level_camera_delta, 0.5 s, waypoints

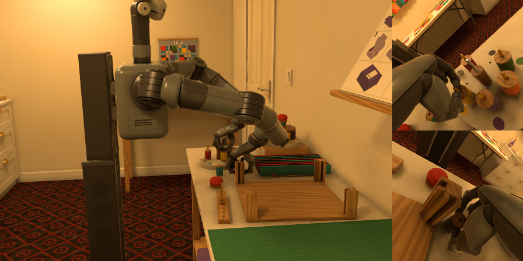R 162 530 1551, 0 100 0, -97 0 24, 13, tips 17 25 108, 26 65 109, 6 44 72, -13 40 64. L 108 487 1735, -4 100 0, 100 4 -6, 0, tips 17 -37 107, 24 -53 108, 6 -45 64, -14 -43 56. Base. Camera 560, 0 22 98, 100 2 0

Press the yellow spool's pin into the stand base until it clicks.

R496391487499497500487t501505498i500493497m500500495r500500495 L499515501t502494498i500504498m500500500r500500500 B500500500
